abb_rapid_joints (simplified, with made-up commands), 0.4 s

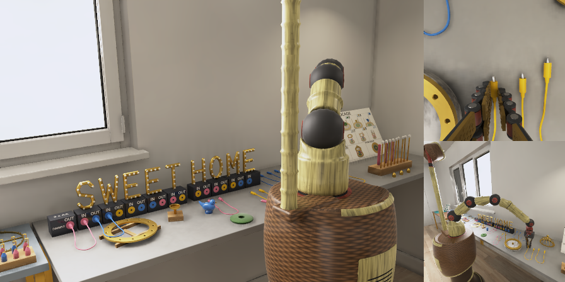R joints 50 54 23 55 3 46 -57, 529 -576 35, 5 0 -100, 8 -100 1, 10. Torso joints 244. Base. Camera -821 927 671, 83 -52 -22, -54 -84 -3
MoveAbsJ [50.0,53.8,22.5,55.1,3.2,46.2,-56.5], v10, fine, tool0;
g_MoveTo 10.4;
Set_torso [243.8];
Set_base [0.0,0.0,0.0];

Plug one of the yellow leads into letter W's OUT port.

MoveAbsJ [48.9,51.0,17.3,52.4,2.1,56.8,-53.2], v300, fine, tool0;
g_MoveTo 0.0;
